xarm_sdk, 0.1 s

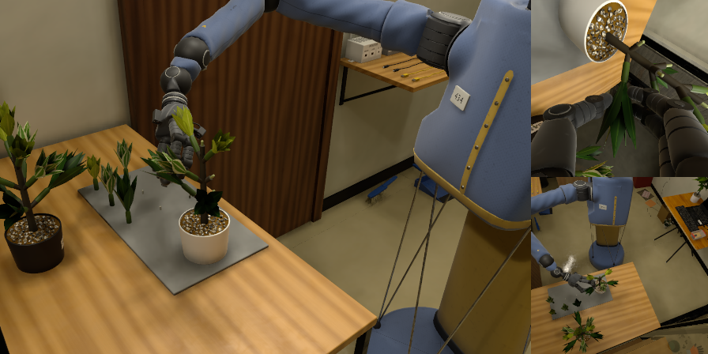R 853 -108 195, 26 86 -43, -40 51 77, 23, tips 0 -22 175, 15 21 177, -15 26 178. Base. Camera 1019 827 772, -33 -78 -53, -93 36 4
arm.set_servo_cartesian([852.6, -108.5, 194.7, 119.4, 28.4, 178.1])
arm.set_gripper_position(129)
arm.move_thumb(0.0, -22.3, 175.3)
arm.move_index(15.2, 21.1, 176.6)
arm.move_middle(-15.2, 25.6, 177.9)
base.move(0.0, 0.0, 0.0)

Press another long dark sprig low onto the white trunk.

arm.set_servo_cartesian([851.2, -107.8, 193.6, 119.6, 28.5, 178.2])
arm.set_gripper_position(53)
arm.move_thumb(0.0, -19.2, 174.3)
arm.move_index(15.2, 19.1, 175.6)
arm.move_middle(-15.2, 22.6, 176.8)
